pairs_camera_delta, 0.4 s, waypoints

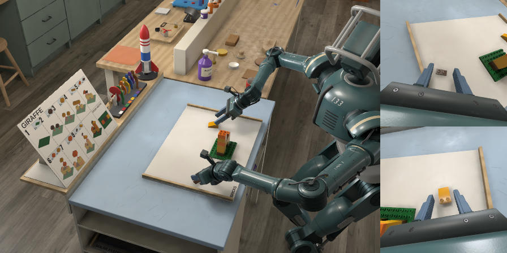R 127 -37 1938, -70 51 50, 12 -61 78, 48. L 37 188 1646, -47 16 87, 78 -38 49, 48. Base. Camera 1221, 2 -79 -62

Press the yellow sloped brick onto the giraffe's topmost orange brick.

R: position x=-11 y=+21 z=+18 rotation rx=+0.0 ry=+0.3 rz=-1.1 | L: position x=+0 y=+0 z=+0 | base forward=+0 left=+0 turn_left=+0.0
